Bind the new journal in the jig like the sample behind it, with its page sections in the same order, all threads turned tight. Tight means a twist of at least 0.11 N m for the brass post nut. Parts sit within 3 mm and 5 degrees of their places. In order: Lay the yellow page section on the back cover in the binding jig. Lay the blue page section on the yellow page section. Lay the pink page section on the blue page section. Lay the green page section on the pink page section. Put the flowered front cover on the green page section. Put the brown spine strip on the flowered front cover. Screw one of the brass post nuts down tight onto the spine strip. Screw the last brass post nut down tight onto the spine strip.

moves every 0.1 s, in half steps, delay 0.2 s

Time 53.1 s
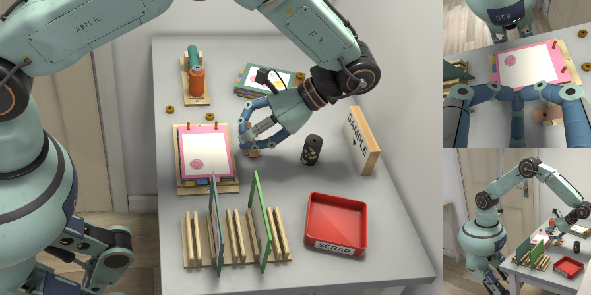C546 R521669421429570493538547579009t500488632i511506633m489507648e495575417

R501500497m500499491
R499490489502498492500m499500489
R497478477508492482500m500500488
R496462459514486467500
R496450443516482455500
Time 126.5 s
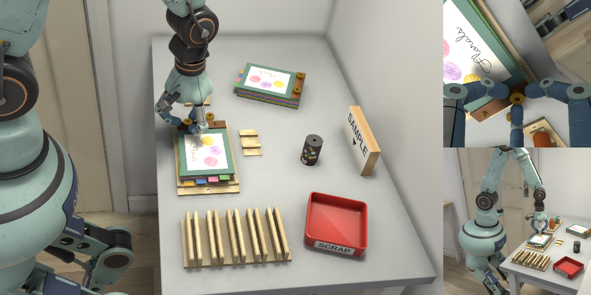C546 R493680441499600500438500579024t500480632i518510633m482510633e456542421

R500502500500388500500
R500502500501392502500
R500502500501400502500
R500502500500436500500
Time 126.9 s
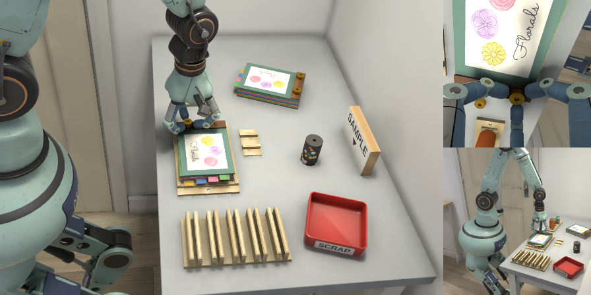C546 R493680442500600500400500506024t500480632i518510633m482510633e456542421

hold
hold
R500500500500500500500
hold
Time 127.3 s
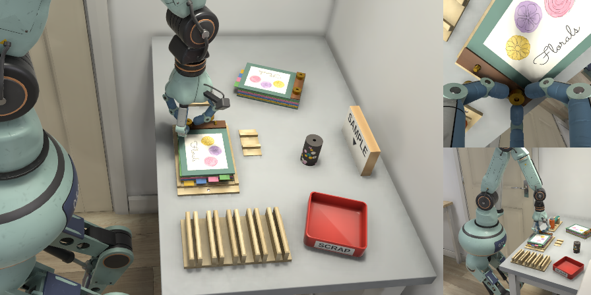C546 R493680442500600499405499468024t500480632i518510633m482510633e457542421

Rt500505500i495498500m505498500
R500500500500504500500
R500500500500508500500t500505500i495497500m505498500
R500500500500512500500t500499500i495497500m505497500
R500500500500520500500t500500499i498499498m502499498
R500500500500556500500t500503497i496498496m504497496
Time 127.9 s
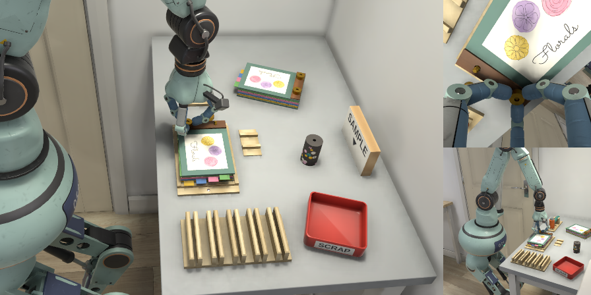C546 R493680442499600499404499472016t500484633i513508633m486508633e457542421

R501500502499596498500t500506496i493497494m506496494
R502500499499614498500t500505497m506495495
R500498500500618500500
R500498500500618500500t500504498
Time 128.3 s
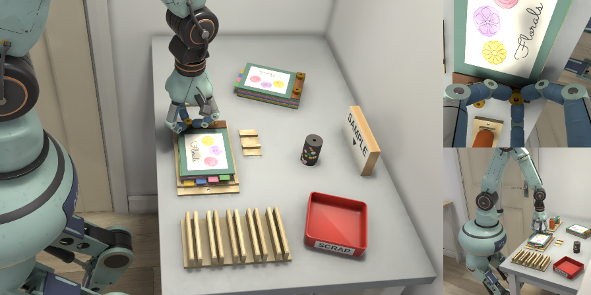C546 R493680442500600500403500523014t500484632i513507632m487508632e456542421

R500500500497618499500
R499500498497616499500
R499498498500616500500
R499498498500618500500
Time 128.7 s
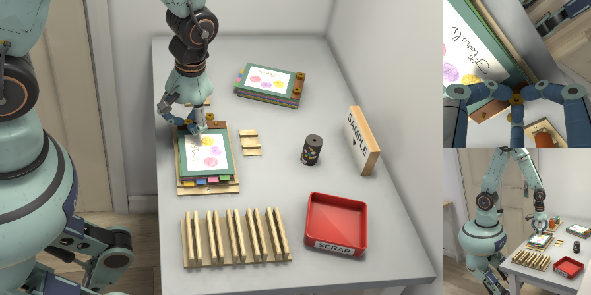C546 R493680442500600499457501590014t500484632i512507632m487508632e457542421

R500500500500616500500
R500500500498618501500
R499498498498616501500
R499498498499618498500
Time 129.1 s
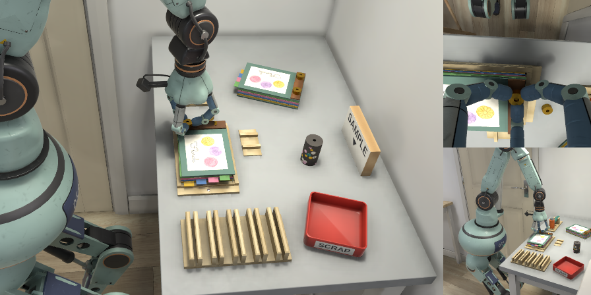C546 R493680441500600500543500590014t500484632i512507632m487508632e456542421

R497498499499616498500
R497498499499618498500
R498500501500616500500
R498500501500618500500
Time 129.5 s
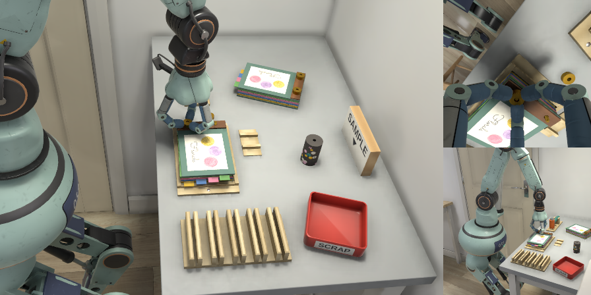C546 R493680441500600500597500523014t500484632i512507632m487508632e456542421

R497498499498618501500
R497498499497616499500
R498500501499616498500
R496500502499618498500
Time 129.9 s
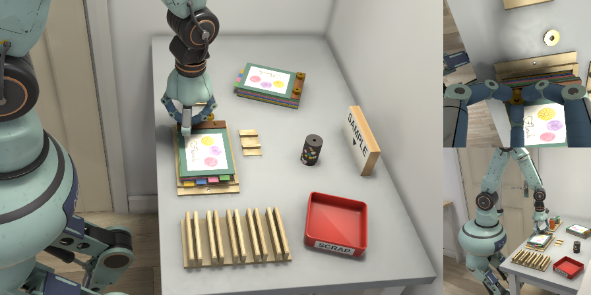C546 R493680441499600500579500439014t500485632i512507632m487508632e457542421

R496498502500618500500
R498498501500616500500
R498498501497616499500
R498498501497618499500
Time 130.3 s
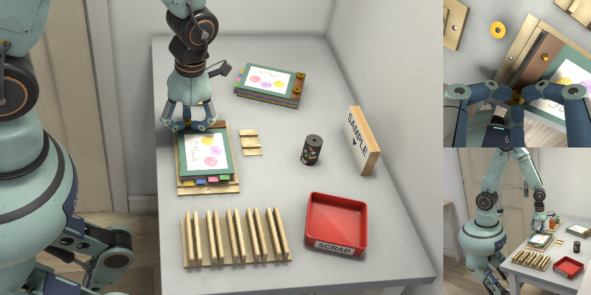C546 R493680442500600500502500400014t500485632i513507632m487508632e456542421

R500498500499610498500
R500498500500568500500
R500498500500524500500
hold
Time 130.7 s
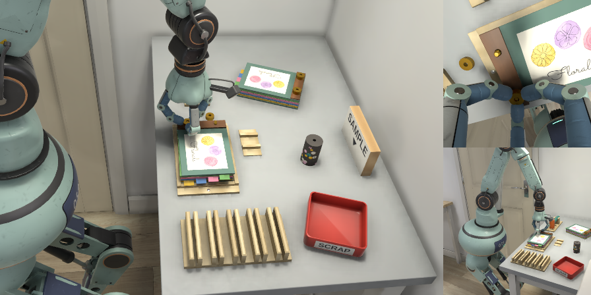C546 R493680442500600500428500430014t500484632i513507632m487508632e456542421

Ri494497496m505494496
Rt500503498i495498497m504496497
R500500500500498500500t500501499i498499499m502499499
R500500500500488500500t500499500i501501500m499501500
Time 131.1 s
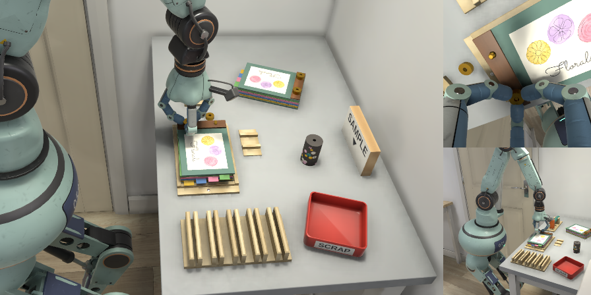C546 R493680442500600500425500434014t500484632i513507632m487507632e456542421

R498496501500450500500t500497500i503502500m497502500
R498494501500410500500t500497500
R500498500501394502500
R500500500501392502500i502501500m499501500
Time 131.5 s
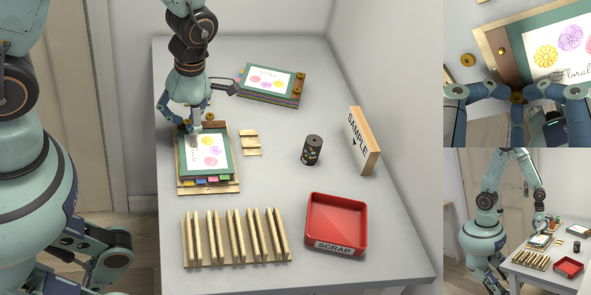C546 R493680442500600500446500416019t500482632i515509632m485509632e456542421

R500500500501390502500m499501500
R500500500502392499500m499501500
R500500500503390501500
R499500498501390502500m499500500
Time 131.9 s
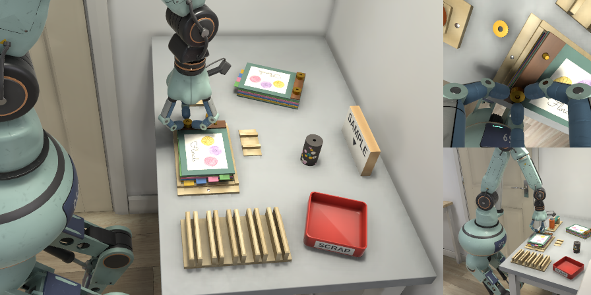C546 R493680442499600499525500403022t500480632i517510632m484510632e456542421

R501500497500392500500
R502500499502388499500
R500500500503390501500
R500500500501390502500
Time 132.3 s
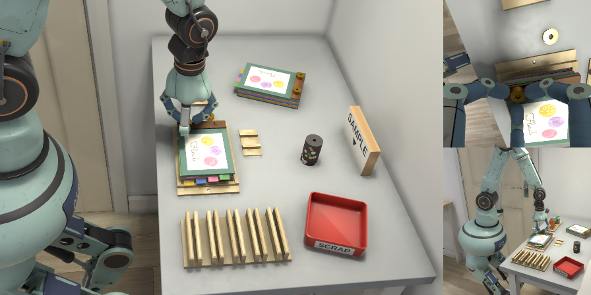C546 R493680441500600500589500454023t500480632i517510632m483510632e456541421

R500500500500388500500
R500500500500390500500
R500500500501390502500
R500500500501390502500
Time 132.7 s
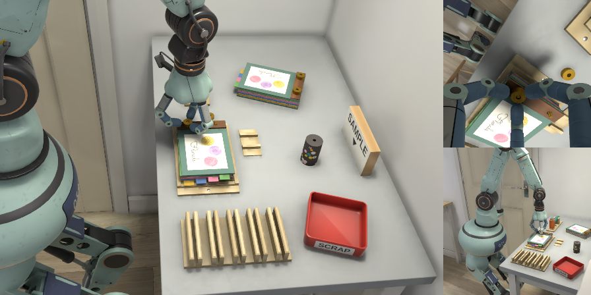C546 R493680441500600500594500535023t500480632i517510632m483510632e456541421

R503500501500390500500
R501500502500390500500
R500500500501390502500
R500500500503392501500
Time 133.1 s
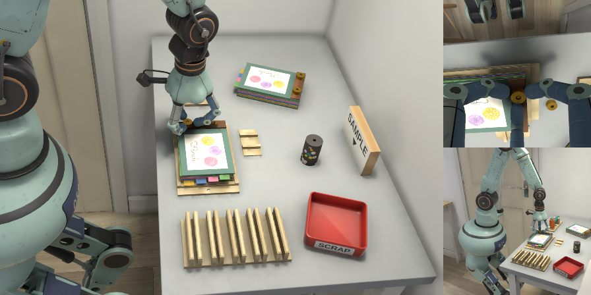C546 R493680441500600499536501593023t500480632i517510632m483510632e456542421

R500500500503392501500
R500500500500390500500
R500500500500392500500
R501500502500390500500
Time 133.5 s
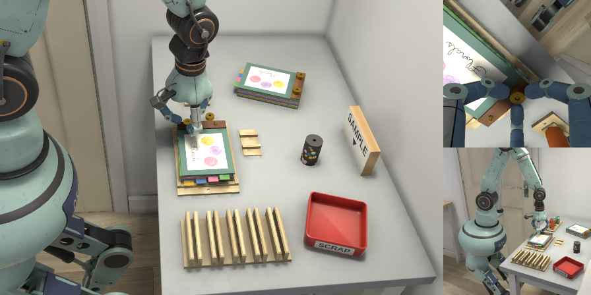C546 R493680441499600500456500590023t500480632i517510632m483510632e456542421

R500500500503390501500
R500502500503388501500
R500502500500390500500
R500502500500398500500
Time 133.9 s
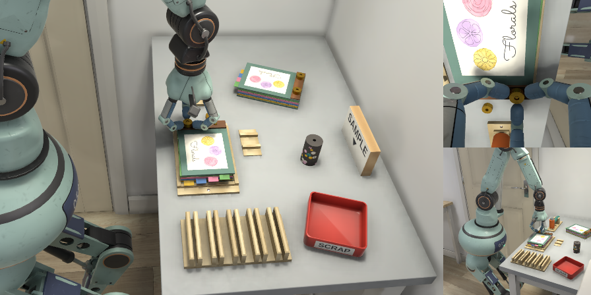C546 R493680442499600500404499527023t500480632i517510632m483510632e456542421

R500502500500436500500
R500500500500478500500
hold
R500500500
